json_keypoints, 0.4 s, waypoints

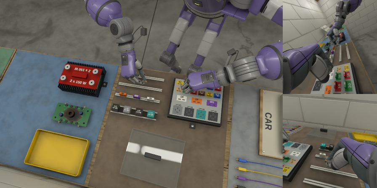R 527 5 78, -7 48 -87, 97 24 5, 0, tips 15 39 124, 16 54 125, 7 44 65, -10 41 57. L 466 170 85, 14 -32 -94, -61 72 -34, 0, tips 21 -44 81, 17 -48 124, 6 -43 74, -10 -40 66. Base. Camera 800 255 827, -27 -28 -92, -54 84 -9
{"right": {"points": [536.0, -52.9, 182.6, 517.6, 2.2, 77.1, 537.0, 7.1, 78.2], "thumb": [15.2, 38.8, 123.7], "index": [16.3, 54.4, 125.1], "middle": [6.8, 43.8, 65.0], "ring": [-9.8, 41.4, 57.4]}, "left": {"points": [449.0, 208.5, 197.3, 460.3, 177.3, 81.6, 472.5, 163.0, 88.3], "thumb": [21.2, -44.0, 80.5], "index": [17.3, -48.3, 124.4], "middle": [6.0, -43.5, 74.4], "ring": [-9.8, -40.2, 66.3]}, "base": [0.0, 0.0, 0.000]}

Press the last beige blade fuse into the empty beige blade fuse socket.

{"right": {"points": [502.1, 38.8, 182.4, 484.0, 94.1, 76.9, 503.5, 98.7, 78.0], "thumb": [15.8, 46.5, 121.4], "index": [17.5, 46.1, 122.2], "middle": [6.8, 44.8, 62.8], "ring": [-10.8, 42.7, 55.7]}, "left": {"thumb": [21.2, -44.1, 80.6], "index": [17.2, -48.4, 124.4], "middle": [5.7, -43.4, 73.8], "ring": [-9.8, -40.2, 66.2]}, "base": [-0.2, -0.1, 0.000]}
